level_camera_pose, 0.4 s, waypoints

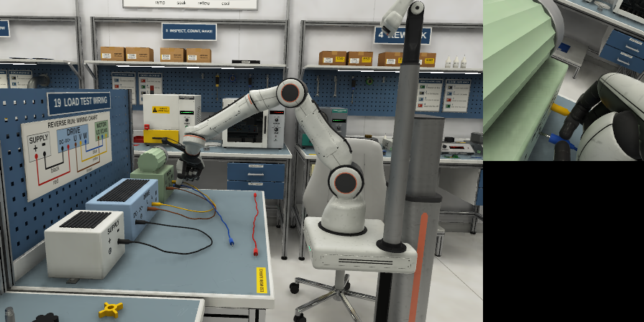R -268 422 1552, -29 96 1, 3 -1 100, 0, tips 25 53 154, 26 78 157, 9 64 89, -14 61 79, -32 60 72. Base. Camera 467, 0 19 98, 100 -2 0
R433605638471596501503499600000t500500500i500500500m500500500r500500500l500500500 B500500500

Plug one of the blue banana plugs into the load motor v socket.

R432605638471596501503499600000t505523487i505479488l501500500
